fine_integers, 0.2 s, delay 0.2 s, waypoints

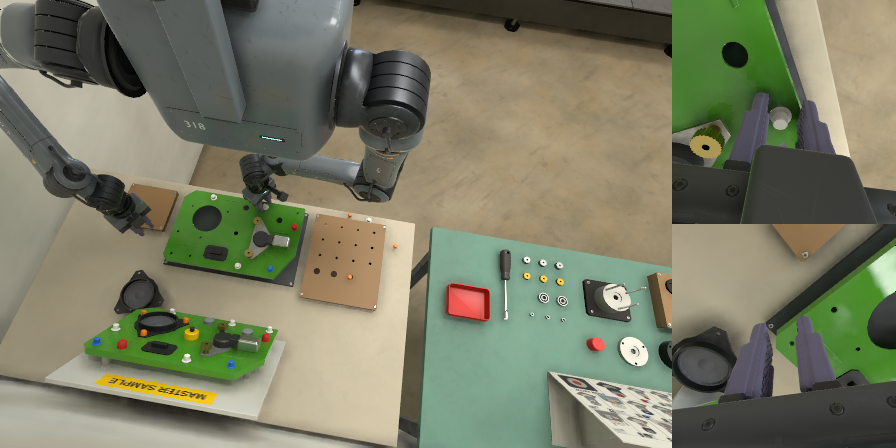R 129 -360 140, 0 0 -100, -86 50 0, 24. L -51 -64 57, -1 0 -100, -87 49 0, 28. Base. Camera 451 206 1135, -40 -2 -92, -17 98 5
12886,-35994,14015,-15633,27196,48,2357,-5114,-6440,5739,15795,-27071,7,2757,0,0,0

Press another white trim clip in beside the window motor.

12866,-35915,13952,-15680,27278,-61,2357,-5534,-2455,9207,13754,-28156,-35,2757,42,48,3
